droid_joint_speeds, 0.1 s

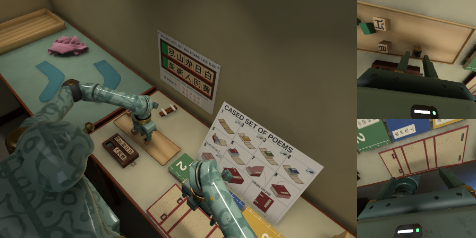R joints 115 59 -87 131 -115 119 -147, 383 -230 215, -1 0 -100, -1 -100 0, 110. L joints 89 44 -86 105 114 -106 95, 496 197 63, -1 0 -100, 0 -100 0, 35. Torso joints 244. Base. Camera 133 -392 994, 45 46 -77, 72 -69 1

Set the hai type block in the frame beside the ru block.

[0.00, 0.00, 0.00, 0.00, 0.00, 0.00, 0.00, 0.00, -0.10, -0.02, -0.01, -0.01, -0.13, 0.08, -0.03, 0.68, 0.000, 0.000, 0.000, 0.00]
